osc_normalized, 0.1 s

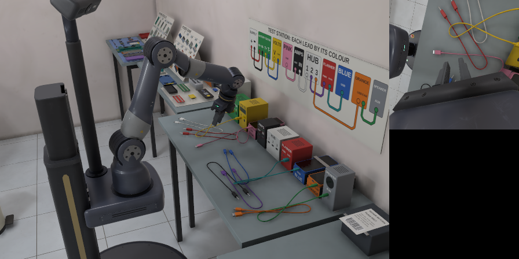R 467 130 909, -22 30 -93, 81 58 -1, 24. Base. Camera -89 -1303 1638, 27 85 -45, 95 -32 -4

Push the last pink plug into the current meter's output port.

[-0.043, 0.006, 0.001, 0.010, 0.008, 0.233, 0.51, 0.000, 0.000, 0.000]
